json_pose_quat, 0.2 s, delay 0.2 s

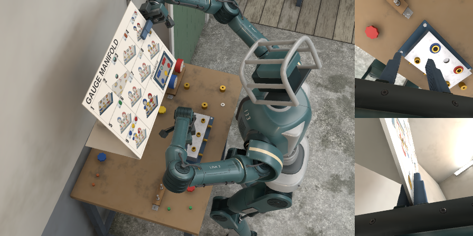R 518 23 642, -2 100 0, -87 -2 50, 3. L 346 122 166, 2 0 -100, 47 -88 0, 46. Base. Camera 80 984 1784, 17 -51 -85, -95 -30 -1
{"right": {"position": [0.518, 0.023, 0.642], "rotation": [0.346, -0.361, 0.608, 0.617], "gripper": 0.003}, "left": {"position": [0.346, 0.122, 0.166], "rotation": [0.000, -0.970, -0.244, -0.009], "gripper": 0.046}, "base": [0.000, 0.000, 0.000]}

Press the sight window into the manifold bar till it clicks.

{"right": {"position": [0.518, 0.023, 0.643], "rotation": [0.348, -0.358, 0.604, 0.621], "gripper": 0.000}, "left": {"position": [0.440, 0.124, 0.137], "rotation": [0.011, -0.969, -0.244, -0.048]}}
